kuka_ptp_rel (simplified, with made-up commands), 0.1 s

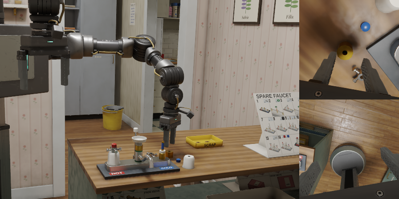R joints 129 7 -127 71 -75 47 147, 600 -156 397, 0 0 -100, 0 -100 0, 110. L joints 94 59 -121 84 -64 5 126, 496 524 67, 0 -1 -100, 18 -98 0, 46. Torso joints 767. Base. Camera 1434 -717 550, -64 75 -19, 76 65 4

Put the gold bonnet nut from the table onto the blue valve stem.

R: PTP_REL {A1 -0.04, A2 -0.05, A3 -0.08, A4 -0.12, A5 0.01, A6 0.05, A7 -0.08}
L: PTP_REL {A1 -0.19, A2 -0.03, A3 -0.02, A4 -0.18, A5 0.16, A6 0.01, A7 -0.12}
